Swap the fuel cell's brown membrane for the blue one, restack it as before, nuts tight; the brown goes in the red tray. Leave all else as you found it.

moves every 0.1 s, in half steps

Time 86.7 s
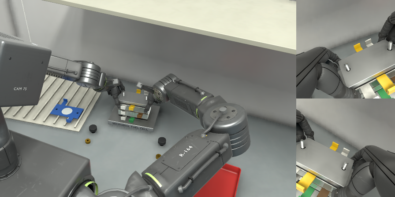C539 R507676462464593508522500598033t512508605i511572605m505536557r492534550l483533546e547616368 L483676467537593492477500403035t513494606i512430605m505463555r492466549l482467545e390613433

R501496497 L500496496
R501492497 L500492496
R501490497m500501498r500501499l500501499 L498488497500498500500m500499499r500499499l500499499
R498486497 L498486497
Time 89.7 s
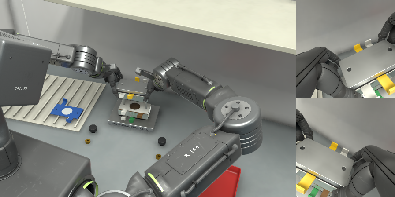C539 R506659454464593508522500597034t512508605i512572605m505537553r491535547l482535543e550607362 L482658460537593493478501402036t513495606i512431605m505462553r492464547l482465543e386603431

R477496396e536484438 L475498397
R475498388e535488436 L473500389
R475504388e535496436 L473504389
R476520394e532506443 L474520395
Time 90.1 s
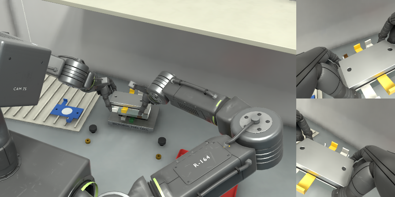C539 R502659436464593508522500597034t511508605i512572605m505537553r491535547l482535543e556605351 L477659442537593493479501402036t513495606i512431605m505462553r492464547l482465543e383601430

R476540403e527522455 L476542406
R481566423e522534471 L481568423
R486586443e515546489 L486586443
R491600461e512554500 L491600464
